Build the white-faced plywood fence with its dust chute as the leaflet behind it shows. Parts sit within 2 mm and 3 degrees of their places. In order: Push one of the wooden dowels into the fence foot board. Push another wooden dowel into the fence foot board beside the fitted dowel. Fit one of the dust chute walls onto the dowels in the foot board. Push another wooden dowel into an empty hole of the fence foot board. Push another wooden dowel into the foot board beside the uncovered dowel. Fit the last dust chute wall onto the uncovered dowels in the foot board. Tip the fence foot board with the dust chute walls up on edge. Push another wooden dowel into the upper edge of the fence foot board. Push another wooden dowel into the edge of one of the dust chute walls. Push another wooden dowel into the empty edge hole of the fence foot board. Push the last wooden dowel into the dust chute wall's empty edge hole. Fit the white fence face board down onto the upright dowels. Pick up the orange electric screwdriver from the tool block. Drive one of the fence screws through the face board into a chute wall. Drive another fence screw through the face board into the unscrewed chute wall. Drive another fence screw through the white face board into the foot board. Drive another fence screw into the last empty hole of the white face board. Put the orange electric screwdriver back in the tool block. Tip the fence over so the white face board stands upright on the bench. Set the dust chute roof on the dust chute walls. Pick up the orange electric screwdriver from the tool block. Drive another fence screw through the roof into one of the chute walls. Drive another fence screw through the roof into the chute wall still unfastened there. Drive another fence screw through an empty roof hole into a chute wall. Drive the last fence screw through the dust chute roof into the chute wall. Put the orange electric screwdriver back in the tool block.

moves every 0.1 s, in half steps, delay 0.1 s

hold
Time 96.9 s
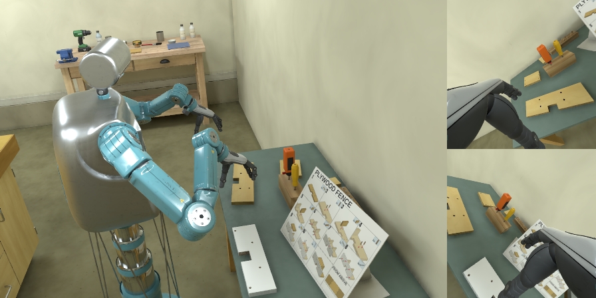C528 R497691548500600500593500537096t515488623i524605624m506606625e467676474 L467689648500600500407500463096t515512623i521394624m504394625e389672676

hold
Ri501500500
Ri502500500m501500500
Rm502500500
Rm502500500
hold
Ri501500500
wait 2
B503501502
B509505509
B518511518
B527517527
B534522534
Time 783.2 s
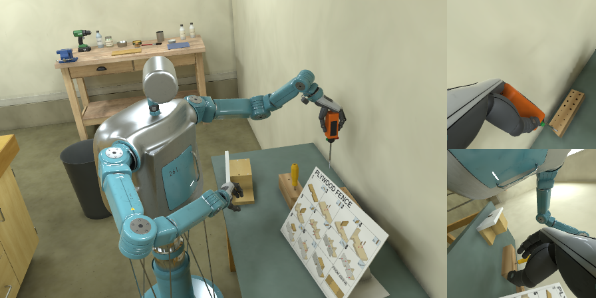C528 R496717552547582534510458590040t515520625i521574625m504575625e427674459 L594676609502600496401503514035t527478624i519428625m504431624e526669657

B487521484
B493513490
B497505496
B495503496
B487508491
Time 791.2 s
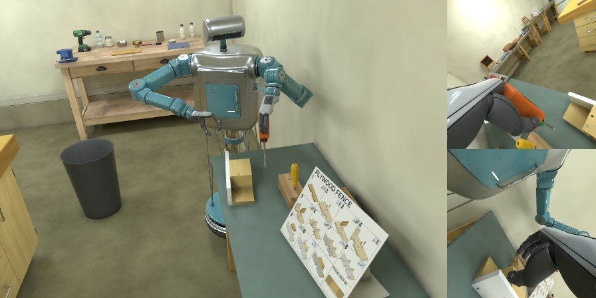C528 R470717707540582458590457503040t515520625i521574625m504575625e371674763 L527678622495600498534503594035t527478624i519428625m504431624e578671691

L436510524500550500500
L434508523502548501500
L434508523502548501500
L435508526500550500500
L438512524500550500500
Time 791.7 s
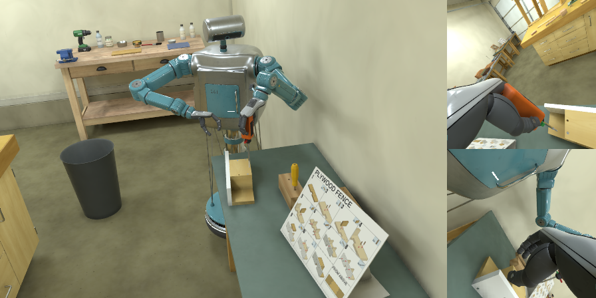C528 R470717707540582458590457503040t515520625i521574625m504575625e371674763 L510681629496600501572502569035t527478624i519428625m504431624e571673689

L441514521499546502500
L460520515499530502500
L483526507500512500500
L497524503
L500514500502500501500
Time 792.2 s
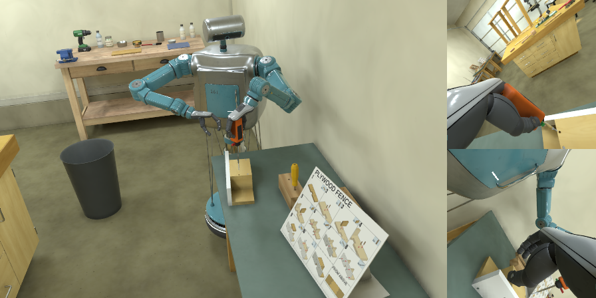C528 R470717707540582458590457503040t515520625i521574625m504575625e371674763 L500687633496600502588503547035t527478624i519428625m504431624e564675687

L500506500
hold
hold
hold
hold
L497506501498500499500
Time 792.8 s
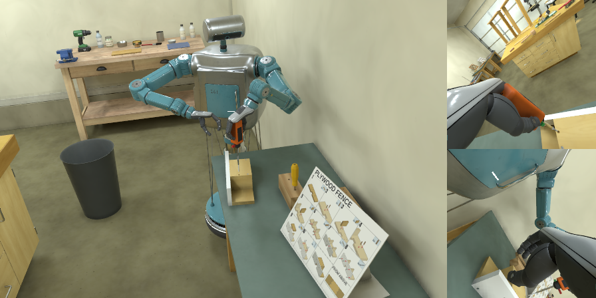C528 R470717707540582458590457503040t515520625i521574625m504575625e371674763 L499688633496600503588503547035t527478624i519428625m504431624e564676687

L497514501
L497514501
L500508500
L500506500
L500508500
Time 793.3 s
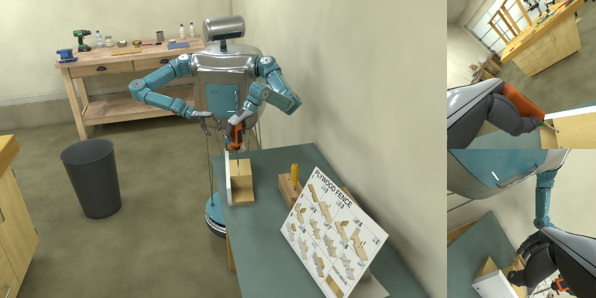C528 R470717707540582458590457503040t515520625i521574625m504575625e371674763 L499691633496600502588503547035t527478624i519428625m504431624e564678688

L500514500
L499518502
L500518500
L500518500
L502516501
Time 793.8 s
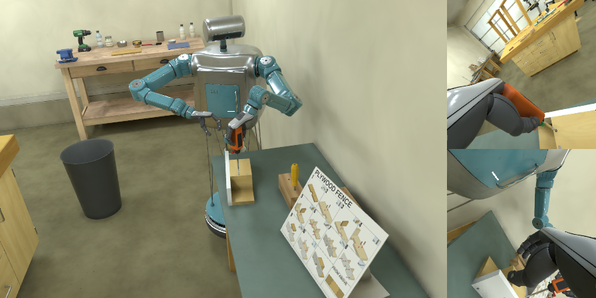C528 R470717707540582458590457503040t515520625i521574625m504575625e371674763 L499696633496600502588503547035t527478624i519428625m504431624e565680689

L502510501
L502512501
L502516501
L502522501
L504524501
